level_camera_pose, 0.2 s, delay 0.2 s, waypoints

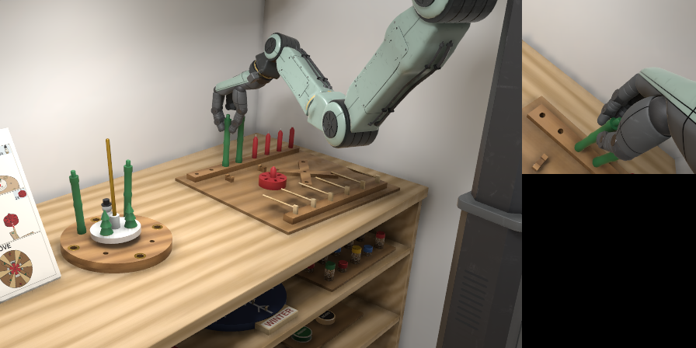R -45 590 1844, -5 100 4, -82 -6 57, 8, tips 20 41 148, 31 69 150, 8 68 149, -13 48 76. Base. Camera 726, 3 36 93, 100 -7 0
R489648711495600504418494557008t500500500i500500500m500500500r500500500 B500500500

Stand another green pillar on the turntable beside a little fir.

R489644711495600504417494556000t502520493i498489496m499491496r500501496
